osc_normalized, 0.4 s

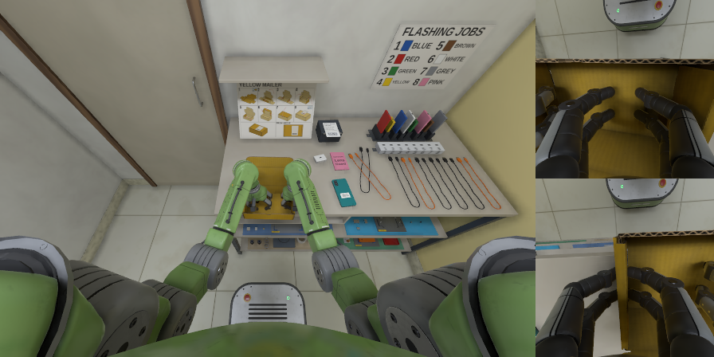R 484 -110 26, 0 -3 -100, 3 100 -3, 4, tips 18 -11 143, 18 9 142, -18 9 142, -18 -10 144. L 484 28 22, -1 -19 -98, 6 98 -19, 27, tips 18 21 147, 18 -22 147, -18 -22 146, -18 22 147. Base. Head 0 56. Camera 102 0 801, 56 0 -83, 0 -100 0

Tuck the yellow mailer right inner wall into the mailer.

[-0.004, 0.000, -0.024, -0.084, 0.004, 0.001, 1.00, 0.000, -0.044, 0.025, 0.000, 0.069, 0.035, 0.000, 0.064, 0.029, 0.000, -0.071, 0.045, 0.000, 0.000, 0.000, 0.000, 0.000, 0.000, 0.46, 0.000, 0.006, -0.005, 0.000, 0.000, 0.000, 0.000, 0.000, 0.000, 0.000, 0.000, 0.000, 0.000, 0.000, 0.000, 0.000, 0.000]
